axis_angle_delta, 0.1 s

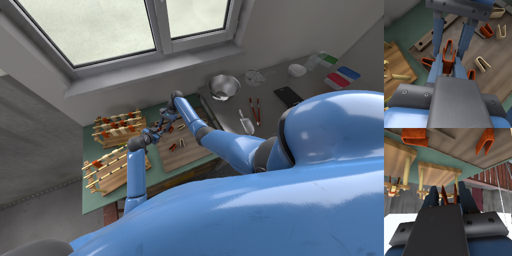R 551 -12 158, -33 62 -71, -78 -60 -17, 43. L 527 12 179, 55 -50 -67, -77 -61 -17, 23. Base. Camera 92 -26 877, 47 -19 -86, -38 -92 0

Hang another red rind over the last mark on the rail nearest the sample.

right position: 0.2 -0.3 0.1; rotation: 0.47 -0.84 -0.27 0.2
left position: -0.2 0.2 0.3; gripper: 2.1
base: 0.0 0.0 0.0
